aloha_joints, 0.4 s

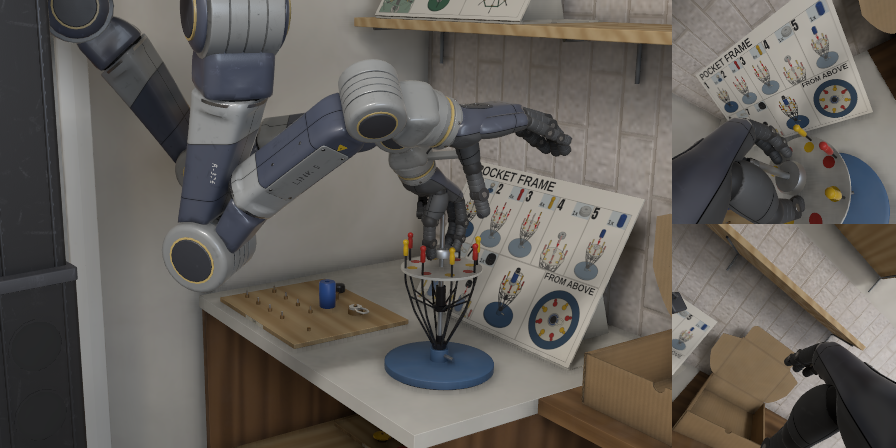R joints -74 14 135 137 45 -78 -46, 380 -360 377, 57 -9 -82, 81 -14 57, 96, tips 15 -12 123, 21 106 124, 4 106 125, -13 107 122, -28 104 102. L joints -25 41 -32 64 -14 -86 67, 533 -85 204, 0 0 -100, -97 -26 0, 45, tips 15 -16 124, 24 -77 125, 6 -77 125, -10 -42 59, -22 -41 54. Torso joints 715. Base. Camera -487 -1110 597, 60 76 -24, 78 -62 0
[-0.439, 0.722, -0.557, 1.125, -0.239, -1.508, 1.172, 0.47, 0.015, -0.016, 0.124, 0.024, -0.077, 0.125, 0.006, -0.077, 0.125, -0.010, -0.042, 0.059, -0.022, -0.041, 0.054, -1.285, 0.251, 2.356, 2.395, 0.785, -1.370, -0.795, 1.00, 0.015, -0.012, 0.123, 0.021, 0.106, 0.124, 0.004, 0.106, 0.125, -0.013, 0.107, 0.122, -0.028, 0.104, 0.102, 0.715, 0.000, 0.000, 0.000]

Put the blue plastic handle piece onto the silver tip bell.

[-0.439, 0.759, -0.543, 1.182, -0.226, -1.589, 1.131, 0.45, 0.015, -0.018, 0.124, 0.024, -0.075, 0.125, 0.006, -0.076, 0.125, -0.010, -0.041, 0.064, -0.021, -0.040, 0.059, -1.285, 0.251, 2.356, 2.396, 0.785, -1.370, -0.795, 1.00, 0.015, -0.012, 0.123, 0.021, 0.106, 0.124, 0.004, 0.106, 0.125, -0.013, 0.107, 0.122, -0.028, 0.104, 0.102, 0.715, 0.000, 0.000, 0.000]
